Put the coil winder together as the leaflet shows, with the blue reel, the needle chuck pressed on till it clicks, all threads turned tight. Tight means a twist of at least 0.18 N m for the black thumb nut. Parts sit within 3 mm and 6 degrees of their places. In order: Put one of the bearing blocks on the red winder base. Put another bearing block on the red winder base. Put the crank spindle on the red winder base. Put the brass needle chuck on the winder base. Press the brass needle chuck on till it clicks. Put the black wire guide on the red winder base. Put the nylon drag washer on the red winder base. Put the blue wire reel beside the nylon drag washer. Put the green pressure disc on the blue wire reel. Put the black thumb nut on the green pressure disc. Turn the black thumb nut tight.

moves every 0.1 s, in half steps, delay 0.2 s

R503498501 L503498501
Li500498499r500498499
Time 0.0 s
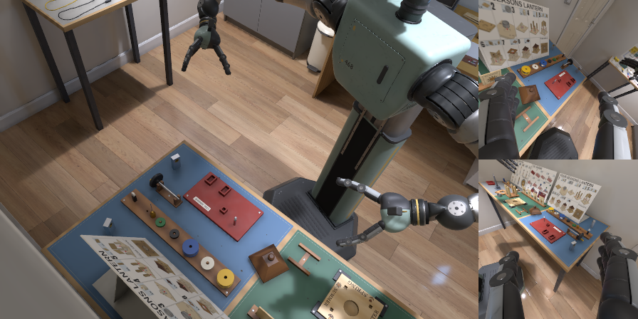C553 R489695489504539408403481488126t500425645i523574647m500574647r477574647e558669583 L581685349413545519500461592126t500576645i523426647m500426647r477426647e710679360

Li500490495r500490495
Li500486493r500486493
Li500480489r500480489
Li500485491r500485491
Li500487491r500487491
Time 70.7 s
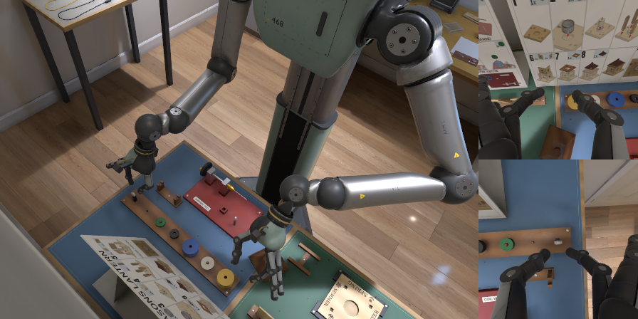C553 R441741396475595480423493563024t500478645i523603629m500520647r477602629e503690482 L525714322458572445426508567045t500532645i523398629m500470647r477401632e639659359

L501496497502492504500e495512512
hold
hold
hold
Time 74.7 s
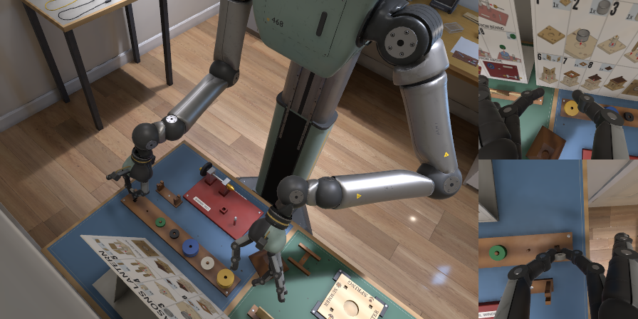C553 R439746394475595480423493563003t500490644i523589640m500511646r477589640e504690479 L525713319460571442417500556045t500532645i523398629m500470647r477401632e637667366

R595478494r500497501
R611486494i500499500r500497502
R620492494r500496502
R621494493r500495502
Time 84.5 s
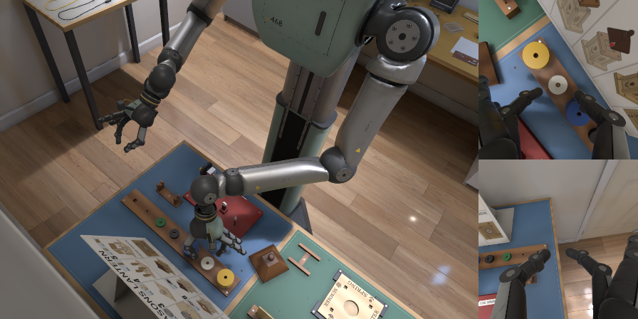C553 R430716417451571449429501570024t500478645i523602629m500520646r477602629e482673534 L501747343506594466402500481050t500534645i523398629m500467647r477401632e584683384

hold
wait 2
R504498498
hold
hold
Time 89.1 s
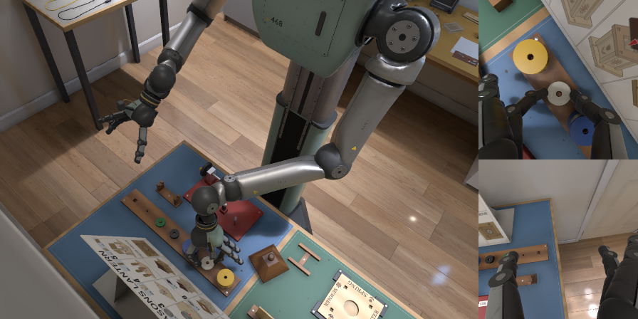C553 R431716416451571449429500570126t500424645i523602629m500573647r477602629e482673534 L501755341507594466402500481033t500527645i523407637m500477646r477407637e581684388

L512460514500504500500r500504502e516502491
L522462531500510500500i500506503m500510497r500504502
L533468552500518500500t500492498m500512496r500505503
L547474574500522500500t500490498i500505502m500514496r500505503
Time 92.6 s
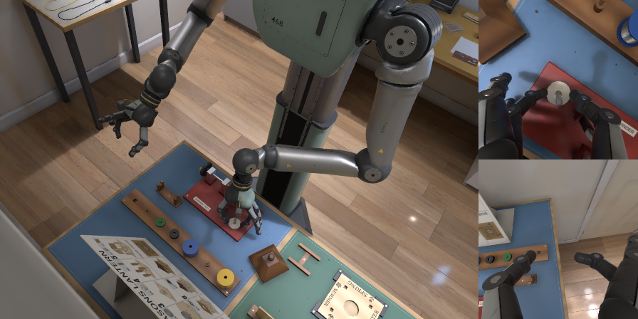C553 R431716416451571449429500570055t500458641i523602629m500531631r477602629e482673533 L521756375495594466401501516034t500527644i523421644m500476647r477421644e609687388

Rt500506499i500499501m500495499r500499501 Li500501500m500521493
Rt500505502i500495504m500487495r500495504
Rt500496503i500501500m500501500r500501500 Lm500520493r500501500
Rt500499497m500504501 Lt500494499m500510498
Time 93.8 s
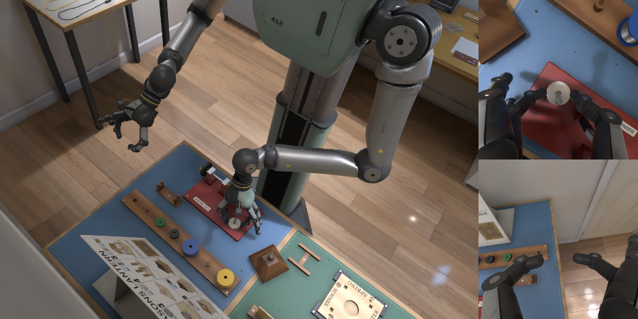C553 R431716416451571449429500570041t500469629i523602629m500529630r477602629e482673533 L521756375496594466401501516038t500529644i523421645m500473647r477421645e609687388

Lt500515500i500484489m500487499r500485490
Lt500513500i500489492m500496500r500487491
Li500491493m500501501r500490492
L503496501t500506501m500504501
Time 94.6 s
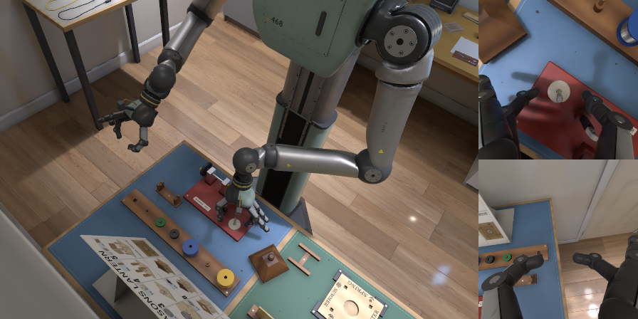C553 R431716416451571449429500570041t500469629i523602629m500529630r477602629e482673533 L521755375496594466401501516067t500547645i523398630m500463647r477401632e609686387

L496458502499514503500t500495500
L486466492502528504500t500495500
L474478478504544507500t500492499i500500499m500513498r500498498
L464490467501556511500t500484497i500503502m500525494r500501501e537526610
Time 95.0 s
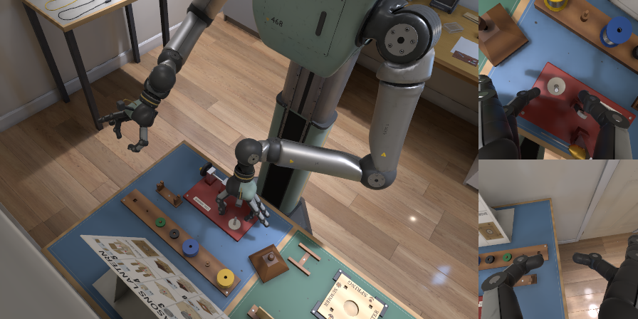C553 R431716416451571449429500570041t500469629i523602629m500529630r477602629e482673534 L520746376492594467403500523061t500542645i523399631m500463647r477401632e610684381

L464498458499562514500t500498500i500498498m500500499r500496497e519524626
L463504454497566515500t500503501m500489502
L461508450493568517500t500507501i500496496m500484503r500496496
L459508450488570520500i500496496r500497497e447506561
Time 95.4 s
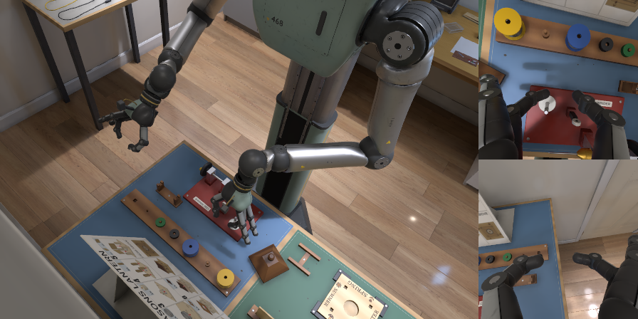C553 R431716417451570449429500570041t500469629i523602629m500529630r477602629e482673534 L512744368472593476422493562040t500533644i523403634m500475644r477401632e615689402

L457508451484570525500i500496496r500497497e451504506
L458506452482568526500i500493494e462502464
L464504458484560525500e472498440
L470502466486548521500i500496496
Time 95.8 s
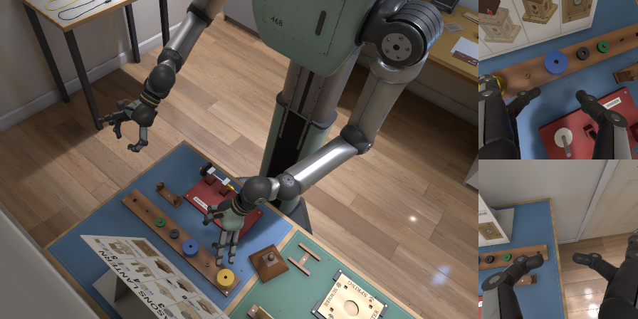C553 R431716416451571449429501570041t500469629i523602629m500529630r477602629e482673533 L500746357447584489471493595057t500538645i523401633m500463647r477401632e604691412

L478502476490532515500i500499499
L488500486493518508500r500496496
L497498495496508505500i500497498
hold
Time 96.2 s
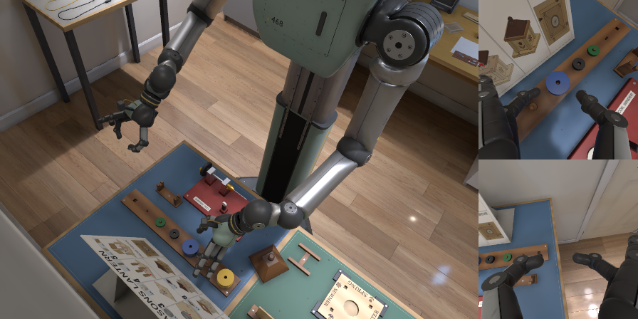C553 R431716416451571449429500570041t500469629i523602629m500529630r477602629e482673534 L495747351436577498497500600058t500538645i523399631m500463646r477400632e601690402

Li500499499
hold
hold
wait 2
L496504502
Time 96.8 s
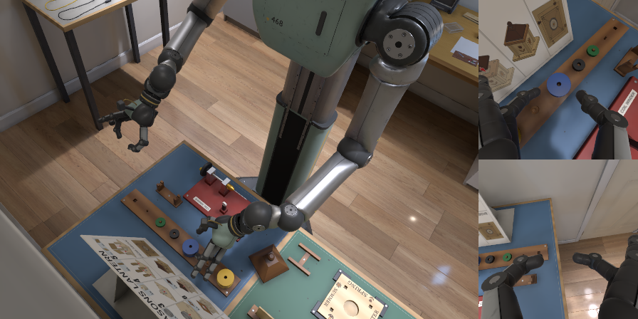C553 R431716416451571449429500570041t500469629i523602629m500529630r477602629e482673534 L495746351436577498498500600058t500538645i523398629m500463646r477400632e601690402

L491514500
L487524500
L482532501
L483530502
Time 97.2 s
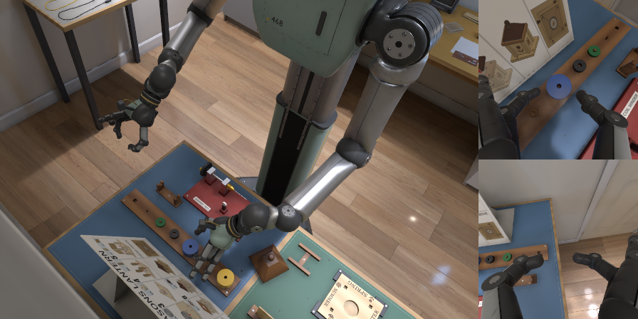C553 R431716416451570449429500570041t500469629i523602629m500529630r477602629e482673534 L493749351436577498498500600058t500538645i523398629m500463646r477400632e599690401

L487526500
L492518502
L496508502
hold
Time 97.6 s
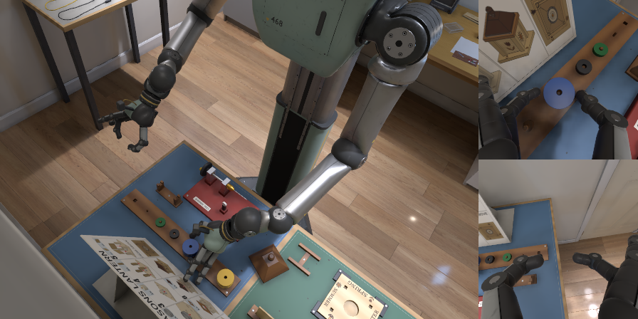C553 R431716416451571449429500570041t500469629i523602629m500529630r477602629e482673534 L489755351436577499498500600058t500538645i523398629m500463646r477400632e597689400

hold
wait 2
R507504492504496500500 Lt500498500m500502500r500497497
R515514481511490499500 Lt500495500m500505500
R526528465521482497500
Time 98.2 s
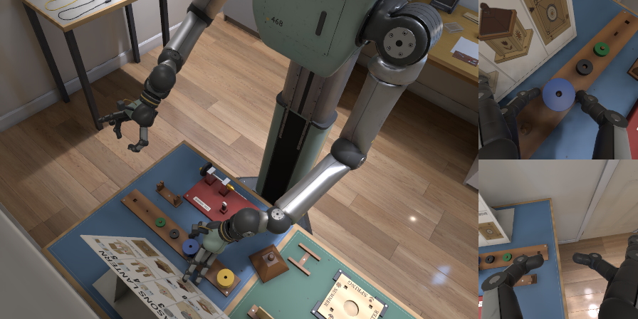C553 R431716416451571449429500570041t500469629i523602629m500529630r477602629e482673534 L489756351436577498498500600058t500538645i523398629m500463646r477400632e596689400

R538540449532472496500 L502500499t500495500m500505500
R546550434540464494500 Lt500495500m500505500
R552558424543458490500 Lt500495500m500505500
R554560420542456489500 Lt500495500m500505500
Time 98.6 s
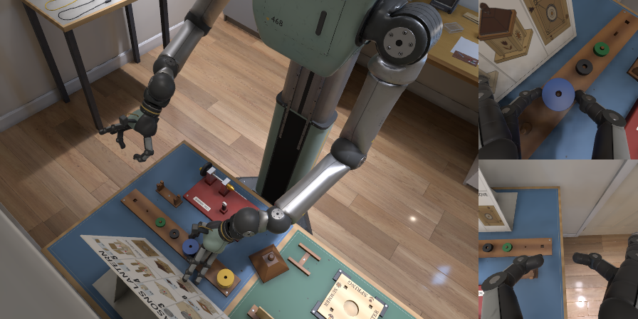C553 R436722409458579454420492559041t500469629i523602629m500529630r477602629e481678523 L489756351436577498498500600049t500534645i523398629m500468647r477401632e596689400

R557562421539454488500 Lt500495500m500505500
R557562421537450484500e513504345 L503496501t500495500m500505500
R554560423533450482500e498486351 L501492502t500501500m500505500
R547554428529454482500 L501484502t500499500m500501500
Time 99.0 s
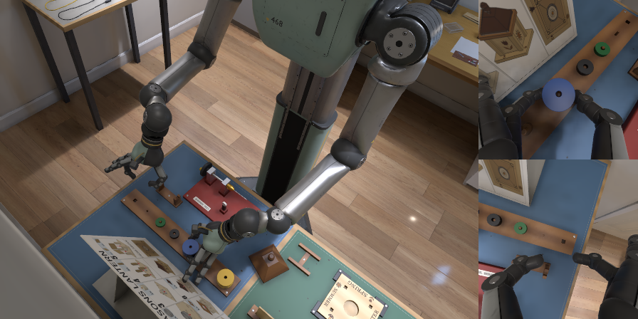C553 R447737392478593471405485526041t500469629i523602629m500529630r477602629e486687491 L489756351436577498498500600039t500530645i523398629m500473647r477401632e596689400

R543548440524462485500 L501478502t500490497i500502502m500515495r500498498
R530532463517474489500 L504468503t500483495i500506505m500523491r500502502
R519518481510484492500 L509462509500496500500t500487496m500518493r500505504
R510506492 L522460520502488499500t500488497i500506505m500519494r500506505
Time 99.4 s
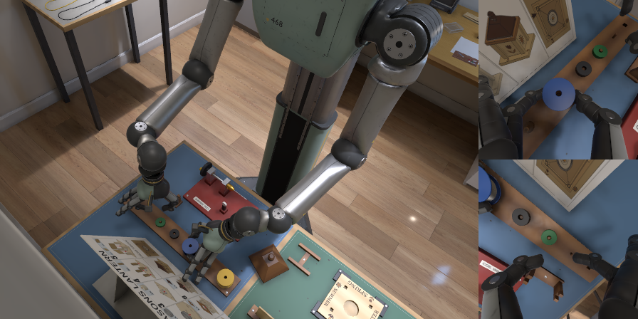C553 R458749377497599488401496490041t500469629i523602629m500529630r477602629e484682463 L489753351436577498498500600035t500528645i523398630m500476647r477401632e596690400

R503500501 L537464530501478497500i500506505r500506504
L555470543501466497500i500506505r500505504
L567476552501458497500t500486496i500506504m500523491
L575480557499454498500t500483495i500504503m500527489e589486584
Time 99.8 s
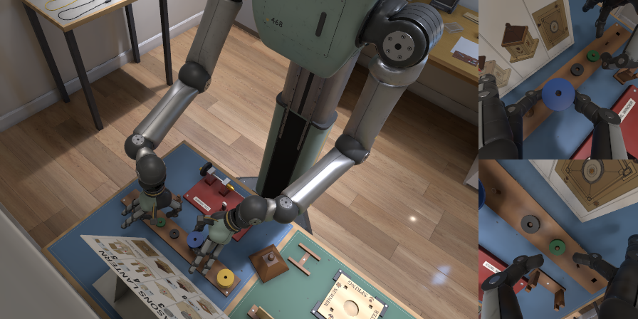C553 R461752374501600492402500483041t500469629i523602629m500529630r477602629e483680457 L495745355437577491485500599032t500526644i523406636m500477646r477409639e606691413

L578480560497452499500t500479493i500503502m500533485e591478575
L576484556498454501500t500477491i500504502m500536482e574474569
L570490553498458501500t500475489i500501501m500539479r500501500e553474564
L555498543496466502500t500475490i500502501e533478552
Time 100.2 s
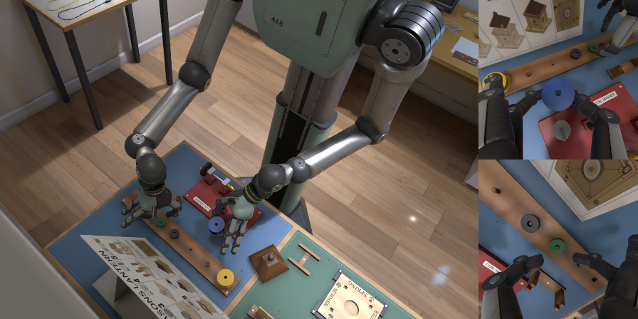C553 R461752374501600492401500483041t500469629i523602629m500529630r477602629e483680457 L511740367444578471453500588031t500525644i523411640m500477646r477411640e624687431

L540504531496476502500i500503502r500502501
L522506515497488499500i500502501r500505503
L508506507t500480493i500502501m500533485r500507504
Lt500487496i500502501m500525490
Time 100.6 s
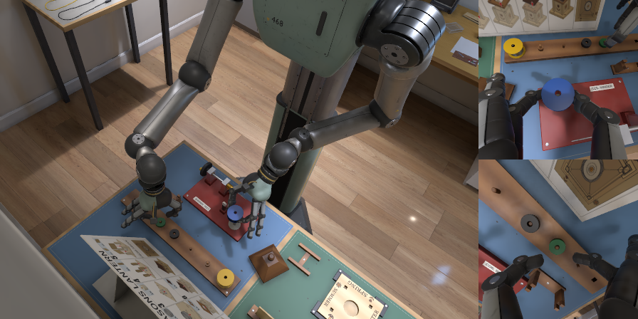C553 R461752374501600492401500483041t500469629i523602629m500529630r477602629e483680457 L521740375450576459436499577030t500524644i523413641m500477646r477412640e629683439

Lt500490497i500503501m500519493
Lr500502501
Li500502501
Lt500489497i500503501
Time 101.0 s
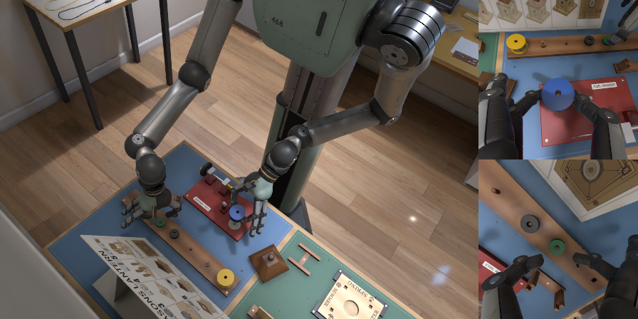C553 R461752374501600492401500483041t500469629i523602629m500529630r477602629e483680457 L522741375452577458434500576031t500525644i523418643m500477646r477419644e629683440

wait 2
R503506501 L500502500495500503500i500502501
R503514501 L501506502489500506500
R504522503 L501510502485500506500
R503530501 L499512503483500507500
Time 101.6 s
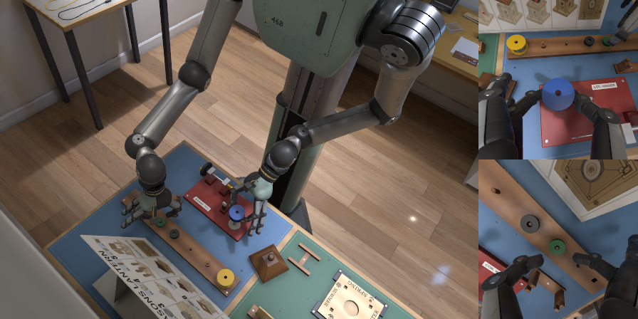C553 R461753374501600492401500483041t500469629i523602629m500529630r477602629e482680457 L522741375450575456434501576031t500526644i523421645m500477646r477419644e629682440

R503532501 L499512503487500505500
R502526499 L502514504492500502500
R503516501 L501516502
R501508502 L501516502
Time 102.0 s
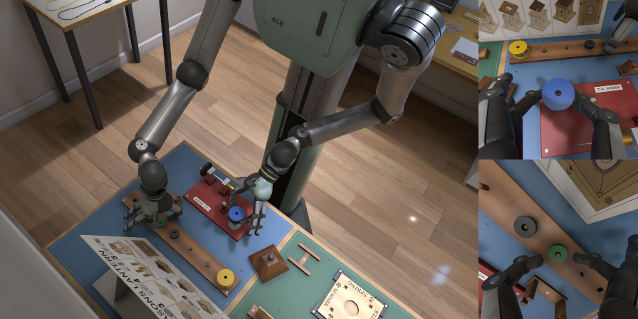C553 R461760374501600493401500483041t500469629i523602629m500529630r477602629e480679457 L522744375448568449434506575031t500526644i523422645m500477646r477419644e630682441

L501518502
L501518502
Rm500501501 L500514500
Rt500499501 L500510500
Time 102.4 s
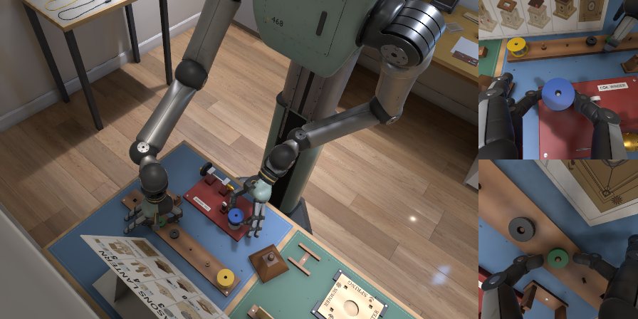C553 R461761374501600492401500483041t500470628i523602629m500529630r477602629e480679457 L522748375448567448434507575031t500526644i523422645m500477646r477419644e629682440

hold
Rm500501502
hold
L501500502
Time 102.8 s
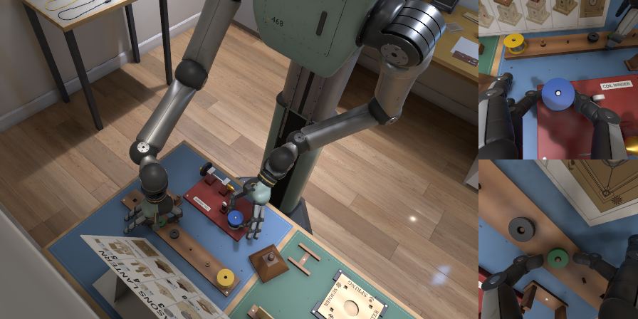C553 R461761373501600492401500483041t500470629i523602629m500528630r477602629e480679457 L522750375448568448434507575031t500526644i523422645m500477646r477419644e629683440

Rm500502502
L500506500
L500514500
L501520502
L501520502
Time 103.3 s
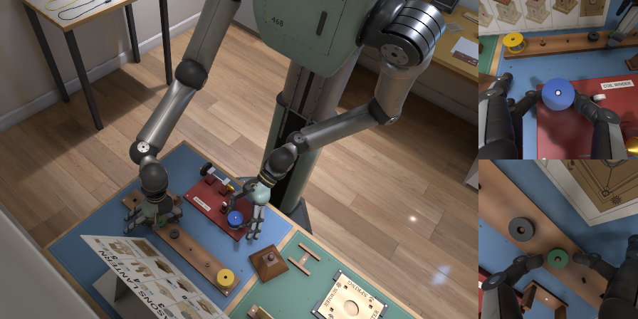C553 R461761373501600492401500483041t500469629i523602629m500528630r477602629e480679457 L521751375448568448434507575031t500526644i523422645m500477646r477419644e629683440

Rt500499501m500503502 L501516502
L500508500
L501504502
hold
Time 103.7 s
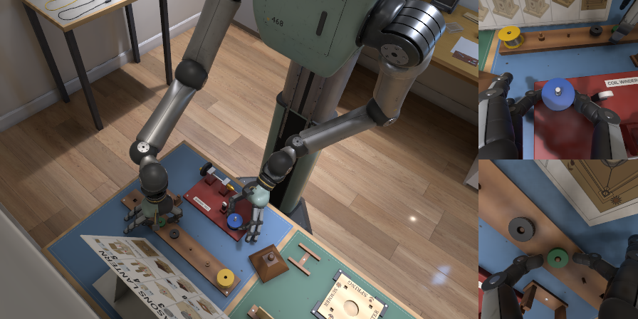C553 R461761373501600492401500483041t500469629i523602629m500528630r477602629e480679457 L521755375448568448434507575031t500526644i523422645m500477646r477419644e627683439

hold
Rt500502501m500500502 Lt500492498m500515495
Rt500505500m500496500 Lt500497500m500505499
Rm500495500 Lt500501500m500499500
Rt500505500
Rm500495500 Lt500501500
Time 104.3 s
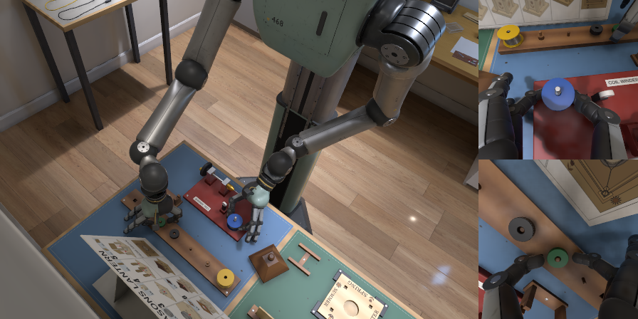C553 R461761373501600492401500483038t500472629i523602629m500527630r477602629e480679457 L521755375448568448434507575033t500526644i523422645m500476647r477419644e627683439

Lt500501500m500500499
Rt500502500m500496500 Lt500503500m500498500
Rt500502500m500496500 Lt500508500i500492496m500492500r500493496
Rt500501499i500499501m500496499r500499501 Lt500513500i500486492m500489500r500487492
